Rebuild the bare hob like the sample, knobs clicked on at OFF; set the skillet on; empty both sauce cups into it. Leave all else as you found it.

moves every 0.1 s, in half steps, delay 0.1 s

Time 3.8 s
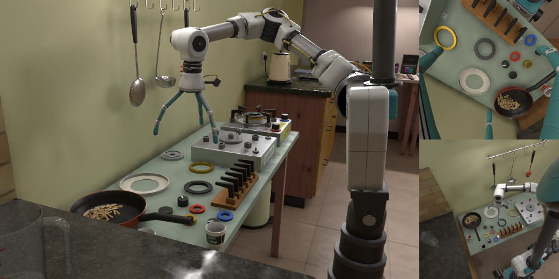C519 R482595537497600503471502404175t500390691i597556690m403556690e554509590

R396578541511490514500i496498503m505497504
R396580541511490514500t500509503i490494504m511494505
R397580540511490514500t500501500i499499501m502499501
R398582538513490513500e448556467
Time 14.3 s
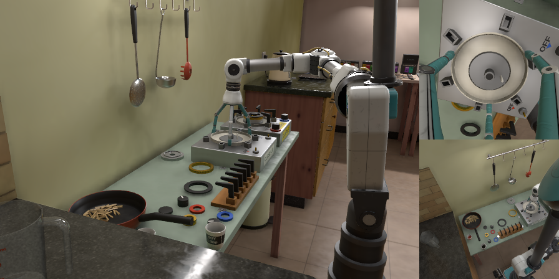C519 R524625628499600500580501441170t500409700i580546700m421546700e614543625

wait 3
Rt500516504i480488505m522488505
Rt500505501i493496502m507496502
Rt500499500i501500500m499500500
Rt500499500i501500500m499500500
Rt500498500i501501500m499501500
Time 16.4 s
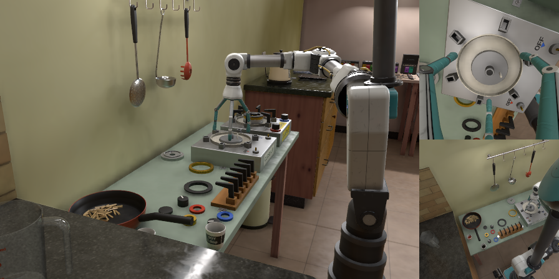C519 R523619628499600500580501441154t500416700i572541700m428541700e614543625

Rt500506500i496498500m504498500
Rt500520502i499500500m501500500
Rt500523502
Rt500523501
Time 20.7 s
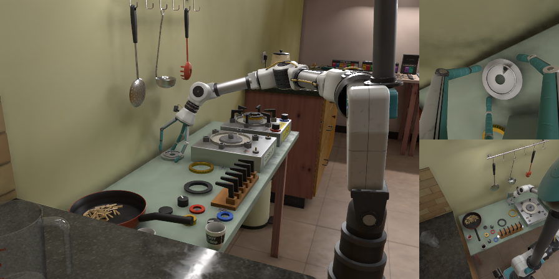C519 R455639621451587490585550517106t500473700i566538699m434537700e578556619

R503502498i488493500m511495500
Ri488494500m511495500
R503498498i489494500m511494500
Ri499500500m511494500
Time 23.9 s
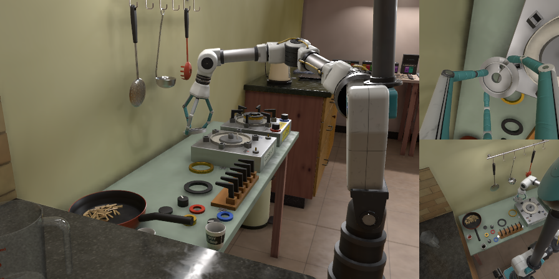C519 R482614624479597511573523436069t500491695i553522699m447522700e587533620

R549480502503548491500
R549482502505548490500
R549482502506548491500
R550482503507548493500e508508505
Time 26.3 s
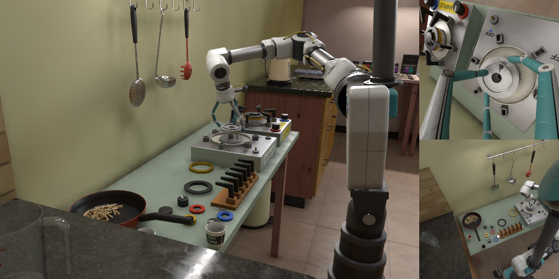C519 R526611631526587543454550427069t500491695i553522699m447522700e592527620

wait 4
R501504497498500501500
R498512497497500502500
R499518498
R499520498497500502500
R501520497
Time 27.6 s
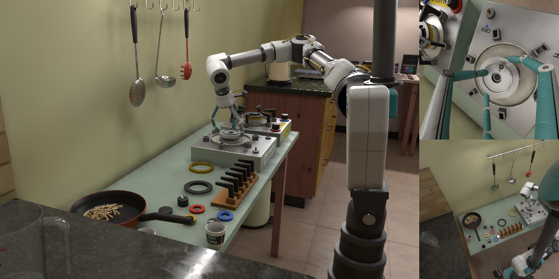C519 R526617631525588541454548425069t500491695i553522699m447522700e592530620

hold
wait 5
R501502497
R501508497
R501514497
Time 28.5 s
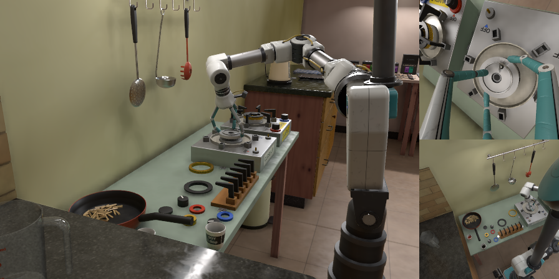C519 R526618631525588541454548425069t500491695i553522699m447522700e592530620

R501514497
R502510496
hold
hold
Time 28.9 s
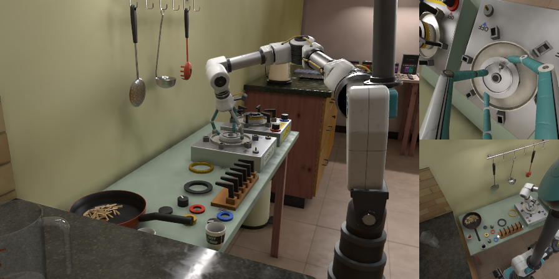C519 R526620631525588541454548425069t500491695i553522699m447522700e591531620

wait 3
R501496497
Ri477493499m522493499
Rt500490503i483496500m517496500
R501494497t500463507i498505501m502505501
Rt500444505i513513500m488513500
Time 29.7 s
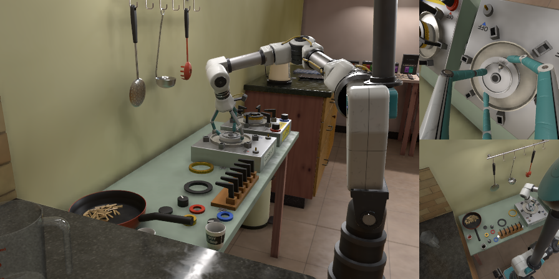C519 R526620631525588541454548425074t500484697i553521699m447522700e591531621

Rt500447501i516515500m485515500
Rt500470498i514513499m486514499
Ri504506499m495506499
Rm500501499
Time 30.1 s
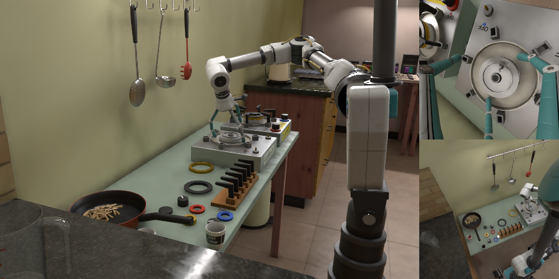C519 R526620631525588541454548425144t500423700i569539700m431539700e591531621

Ri499500500m501499500
R501490497t500503500i496498500m503498500
R501468497t500509499i492495500m507496500
R499440491t500511500i489493500m511494500
R496416472497496499500t500512500i489493500m511494500
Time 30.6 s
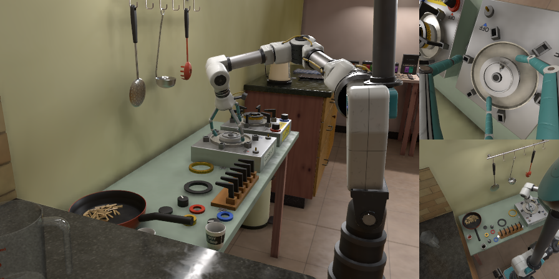C519 R526618631525588540454548425130t500429699i562536699m437536699e592531620

R487412444492490498500t500513500i489494500m511494500
R477432410489484498500t500512500i489494500m511494500
R469458382486480497500t500512500i489494500m511494500
R465482365483478496500t500512500i489494500m511494500
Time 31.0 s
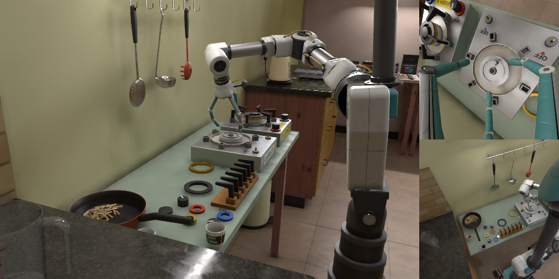C519 R523605622523590538458544421097t500446699i547527699m452528699e591527619

R462494360482476498500t500512500i489494500m511494500
R463500359482476498500t500511500i491495500m510494500e439492475
R462504360483476499500t500506499i492495499m508495499e437490472
R464508361483476499500t500501500i500500501m500499500e434492469
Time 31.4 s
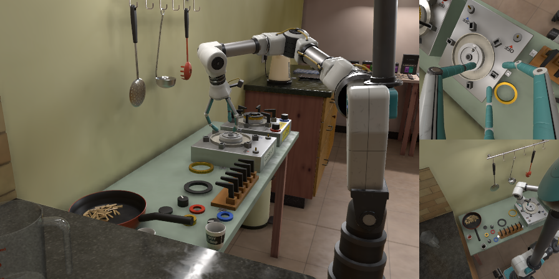C519 R517605599520593532470537412066t500461699i534520699m466520699e582524616

R463510362484476501500t500502500i498499500m502498500e433496467
R464514361484476501500t500514498i484491497m516491497e431498464
R463516362484476501500t500501500i499499500m501500500
R463518362484476501500i505503501m496503501
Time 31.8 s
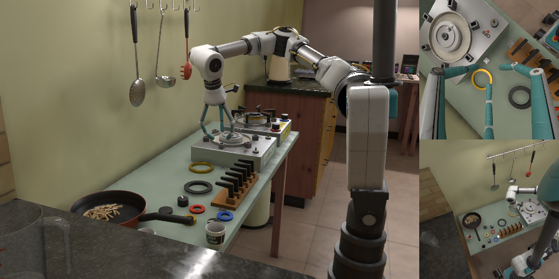C519 R510607576516595527483529406043t500471698i524514698m476514697e570522609

R463520362484476501500
R463522362484474501500
R463524362485474503500
R464526364483474504500e431518445
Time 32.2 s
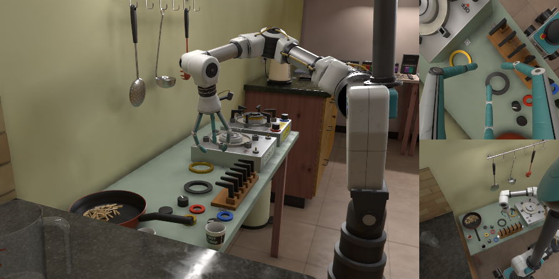C519 R503611553513597520497521402061t500463699i532519699m468519699e557523601

R464526364484476505500e431518442
R464528364484476505500e435522440
R464532364486474504500e433526434
R465536365486474504500e436528432
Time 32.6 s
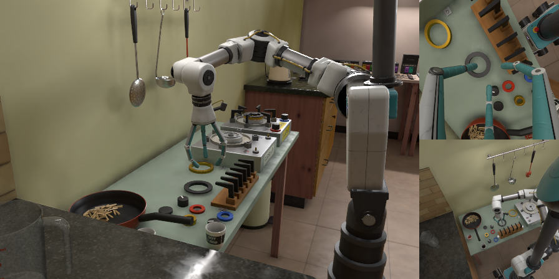C519 R497616530508599514511513401061t500463699i532519699m468519699e545526591

R463538366486474504500
R464540368487474506500
R467546369487474506500
R468552373487474506500
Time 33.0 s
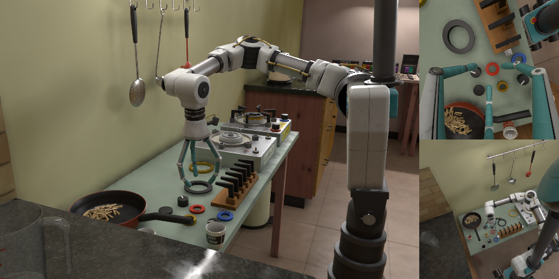C519 R490623508504600508525506403061t500463699i532519699m468519699e534531578

R470560384488476508500
R478566414490482507500
R487560447492486505500
R495540477
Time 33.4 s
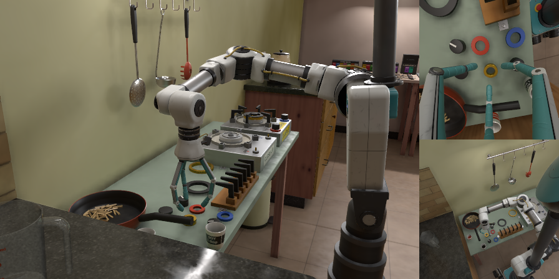C519 R485633490501600502537501407061t500463699i532519699m468519699e526538565

R499518491
R501504497
hold
hold
hold
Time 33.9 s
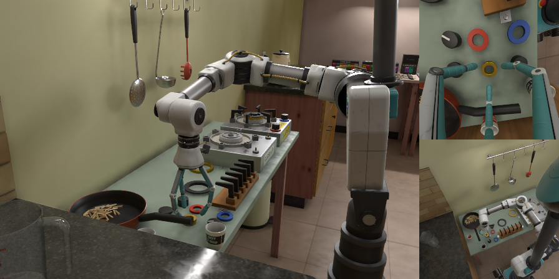C519 R484637488500600500540500408061t500463699i532519699m468519699e525542564

hold
R503510498t500503500i497498500m503498500
R504520499t500505500i496498500m504498500
R504532499i496498500m504498500
R502532499i496498500m504498500
R501522497t500513497i483490496m516490496
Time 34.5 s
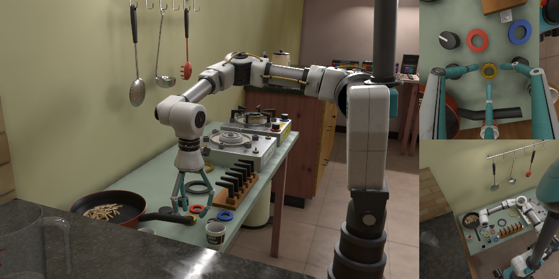C519 R485640488500600500540500408053t500467699i529517699m472517699e525543564

Rt500503499i496498499m503498499
Rt500497501i504502501m496502501
R502500499t500495502i506503502m494504502
hold
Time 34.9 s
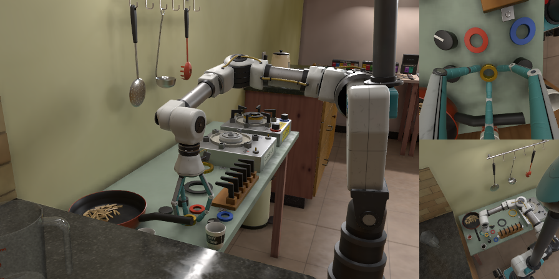C519 R485643488500600500540500408043t500471699i524514699m476514698e524545564

Rt500500501i501501500m499500500
Rt500501500
Rt500504500i497498500m503498500
Rt500507499i492495500m508496500
Ri496497500m505498500
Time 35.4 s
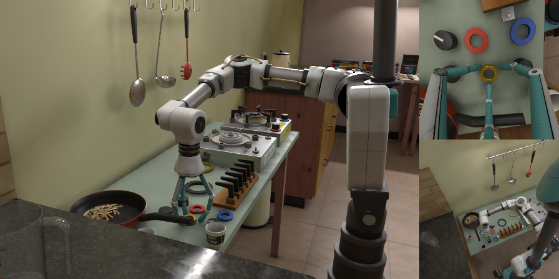C519 R485643488500600500540500408048t500470700i526515700m473515700e524545564

Rt500506500i495497500m505498500
Rt500505499i494497498m506496498
Rt500511497i484491495m515490495
Rt500518494i476486491m524485491
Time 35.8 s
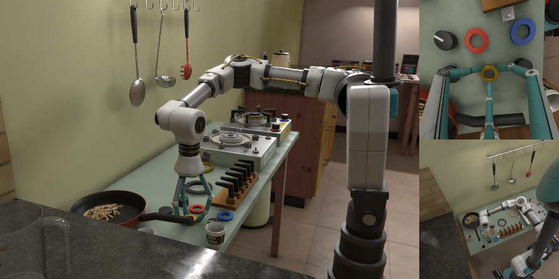C519 R485643488500600500540500408038t500475700i522513700m478514700e524545564

Rt500519493i475486490m525485490
hold
hold
Rt500518495m525484490
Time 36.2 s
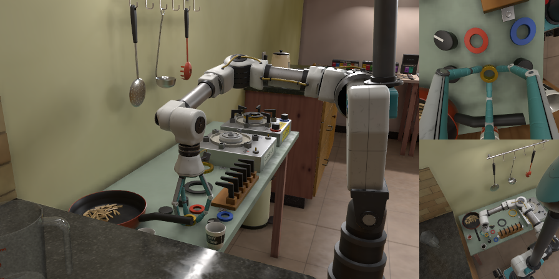C519 R485643488500600500540500408035t500476698i520512699m478513699e524545564

R501494497
R502486499
R504466507
R509448521
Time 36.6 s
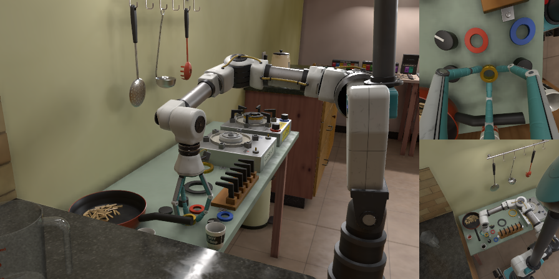C519 R485642488500600500540500408035t500476698i520512699m478513699e524545564

R517430551503498501500
R525424582502496499500
R532426608500494500500e560456599
R536432622500494500500e571460606
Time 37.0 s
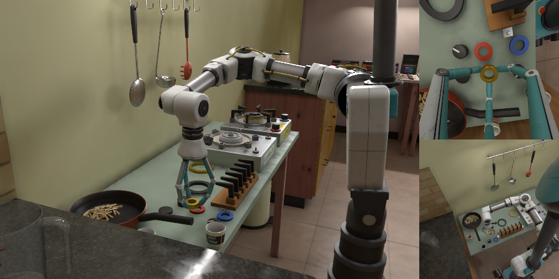C519 R487631497500600501541501409035t500476698i520512699m478513699e528539571

R538440625500494500500
R540446627502494499500
R540452627502494499500
R539456630502494499500
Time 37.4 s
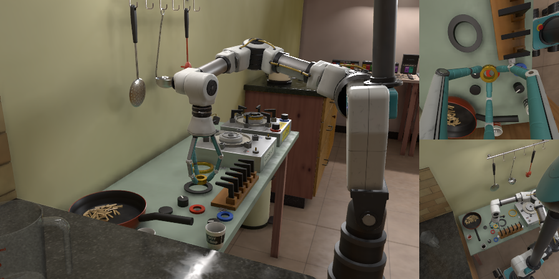C519 R493622519499600500544500410035t500476698i520512699m478513699e541533589

R539460630
R540462631502494499500
R538464632502494499500e608502578
R538466632500494500500e607504569
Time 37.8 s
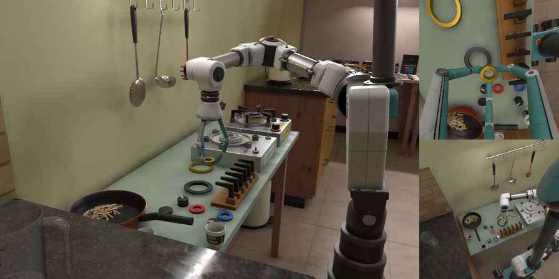C519 R500615541499600500547500412035t500476698i520512699m478513699e557532604

R539470634500494500500e611508564
R541472633e613512556
R541474633502494499500e606518550
R539478634t500517495i477485491m526485490e604520542
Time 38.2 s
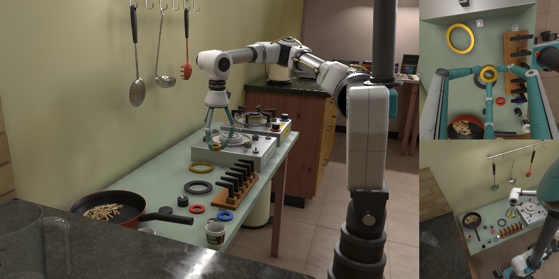C519 R506611563499600500550500413035t500476698i520512699m478513699e576533616

R539480634502494499500e598520534
R539482634502494499500
R542486635502494499500
R541490636502494499500
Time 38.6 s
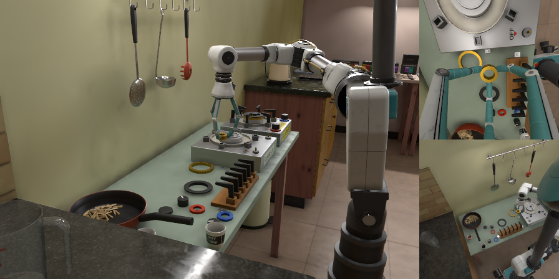C519 R512608586499600500553500415035t500476698i520512699m479513699e592536622

R541494636
R541500636500494500500
R541510633500494500500e564524506
R538520628e555522507
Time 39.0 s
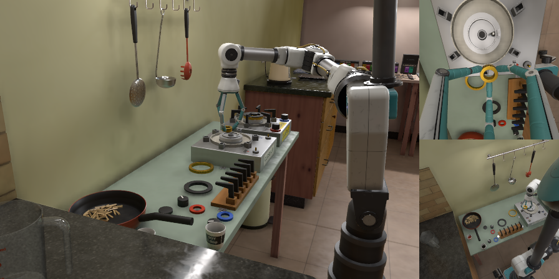C519 R519608609500600499555499417035t500476698i520512699m479513699e605541625

R531532604503496501500e538518504
R524540573503496501500
R513532539
hold
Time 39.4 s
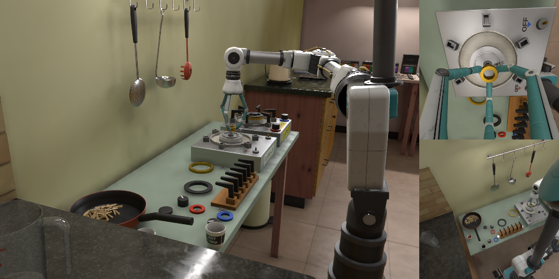C519 R524614626500600499557500418035t500476698i520512699m479513699e613544625

Rt500517496i476487491m525484490
hold
hold
R501496497
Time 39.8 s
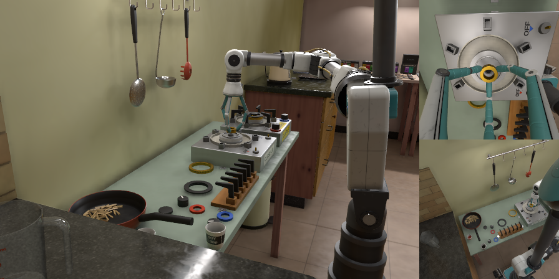C519 R524615628499600500558500418036t500476699i520512699m478512699e614545626

hold
hold
R499496496
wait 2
R499504498499500498500
R500514500
R500522500
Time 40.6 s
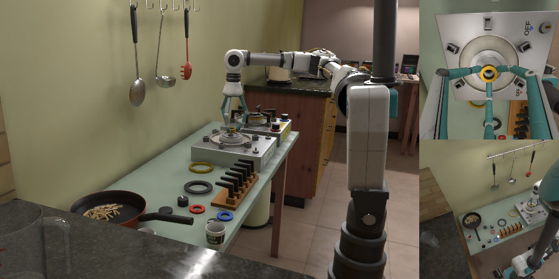C519 R524615627500600500558500418036t500476699i520512699m478512699e613545626

R502522499
R502514499
hold
R501500497
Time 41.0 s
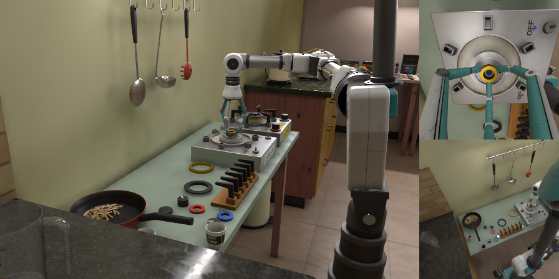C519 R524619628500600499558499418036t500476699i520512699m478512699e613546626

hold
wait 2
Rt500513497i482489494m520488493
R501496497t500505499i494496498m507496498
Rt500499500i500501500m499500500
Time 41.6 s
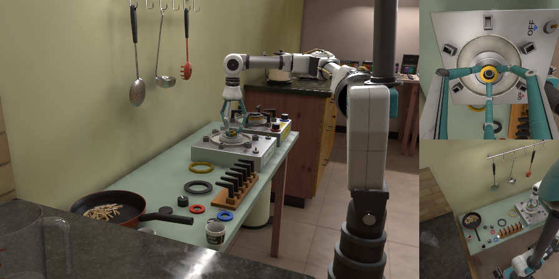C519 R524619628500600499558499418036t500475699i521512699m479512699e613546626

Rt500499500i501501500m499501500
Rt500498500i501501500m499501500
Rt500498500i501501500m498501500
R502496496t500495500i505503500m495502500
R501492494t500489500i510506500m491505500
R497474485t500491500
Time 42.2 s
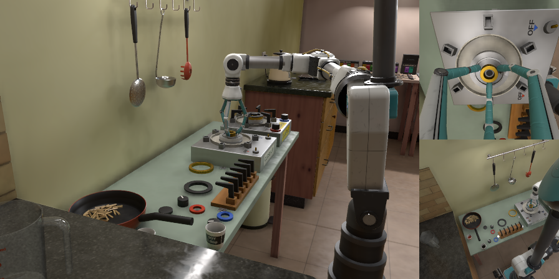C519 R524619628500600499558499418045t500471699i524514699m475515699e613546626

R490458470t500493500m495503500
R472452435t500498500i502501500
R457460401e448476498
R445474376e434472493
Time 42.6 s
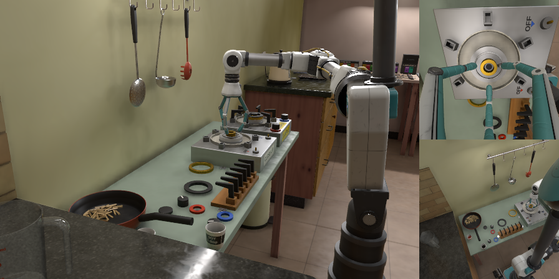C519 R522614624500600499558499418064t500461699i533519699m467519699e611544625

R442486366e424472490
R440494363
R440500363
R440504363
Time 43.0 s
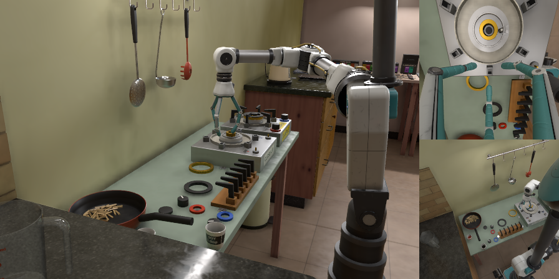C519 R513611603500600500558500418064t500461699i533519699m467519699e599539624

R440506363
R441510364e398484464
R441514364e399482458
R441516364
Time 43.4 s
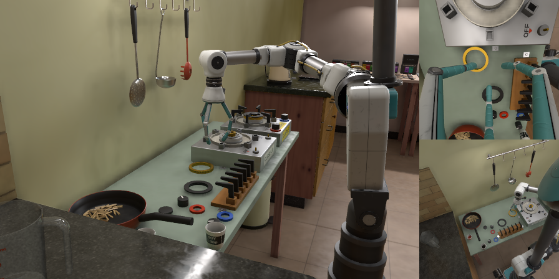C519 R502613581501600500558500418064t500461699i533519699m467519699e582537619

R442518363
R441520364
R441522364
R442524366
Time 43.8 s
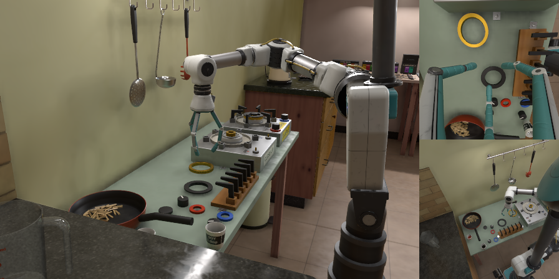C519 R492616559501600500558499418064t500461699i533519699m467519699e564534610

R442526366
R442528366501500502500e407510415
R442532366e408512407
R443534368e411518400
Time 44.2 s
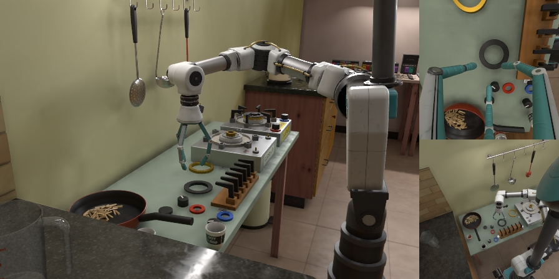C519 R482621537501600500558499418064t500461699i533519699m467519699e547536596

R444540370e420524399
R445546371
R447552377
R458556399
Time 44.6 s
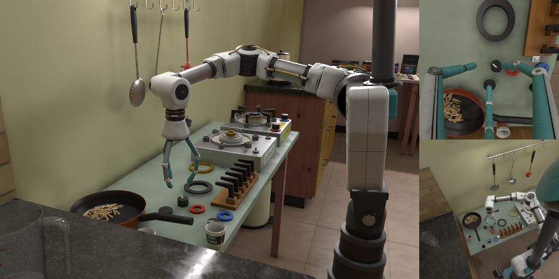C519 R472627516501600500558500418064t500461699i533519699m467519699e532538579

R468554425
R483536459
R492518481
hold
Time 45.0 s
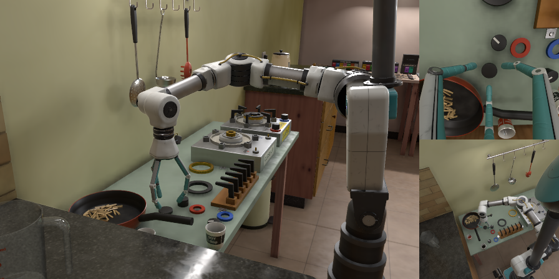C519 R466636502501600500558500418064t500461699i533519699m467519699e525545566

hold
hold
hold
hold
R502498499
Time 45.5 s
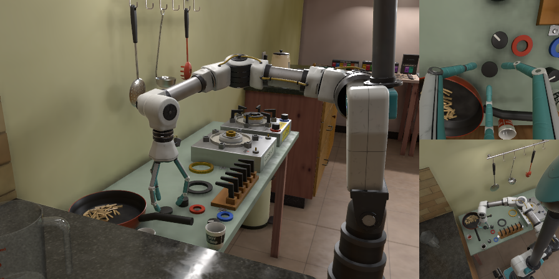C519 R466637501500600500558500418064t500461699i533519699m467519699e525545565

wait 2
R503510498t500504500i496497500m504498500
R504522499
R504532499t500504500i496497500m504498500
R504532499i496498499m504498499
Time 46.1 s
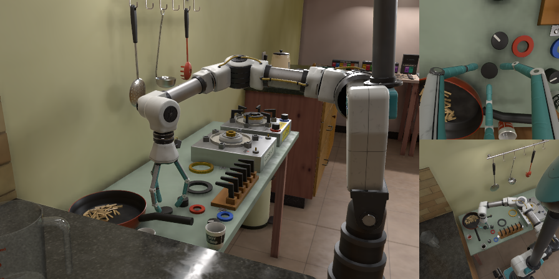C519 R466639501500600500558500418056t500465699i530517699m470517700e525546566

R503522498t500513498i483491496m517490496
Rt500502500i498499500m502498500
Ri505503502m496502502
Rt500496501i507504502m494504502
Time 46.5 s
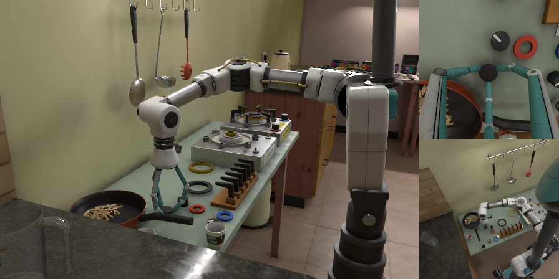C519 R466643501500600500558500418043t500470699i523513699m476513699e524548566

Rt500499501i503502501
Rm499501500
Rt500506500i494497500m506497500
Ri490494500m510494500
Rt500506500i495497500m505497500
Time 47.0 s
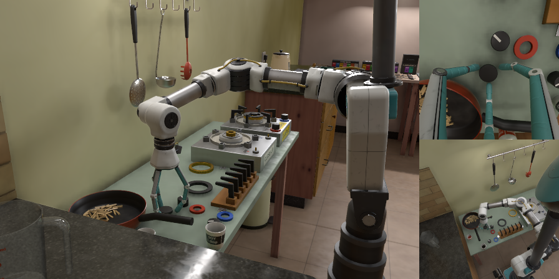C519 R466643501500600500558500418049t500470700i527516700m473516700e524548565

Rt500502499i498499499m502499499
Rt500509497i489494496m511494496
Rt500516495i480488493m520488493
Rt500520494i474485490m526485490
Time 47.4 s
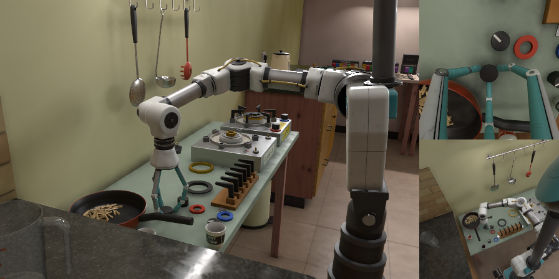C519 R466643501500600500558500418040t500473699i522513700m477513700e524548565

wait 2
Rm525484491
R501494497
R501490497
R503476501
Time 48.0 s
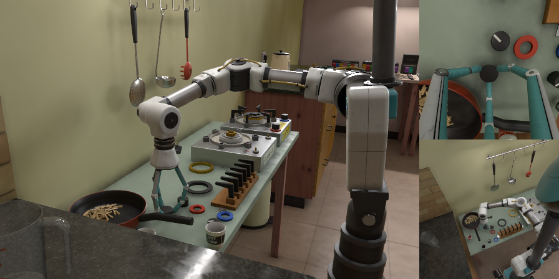C519 R466643501500600500558500418038t500475699i521513699m478513699e524548565

R505456508
R517440534
R534434566
R550438599
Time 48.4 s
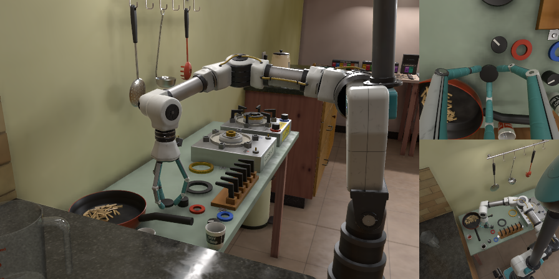C519 R467636504500600500558500418038t500475699i521513699m478513699e526545568

R557444618
R560452626
R560456626
R560460626e586478596
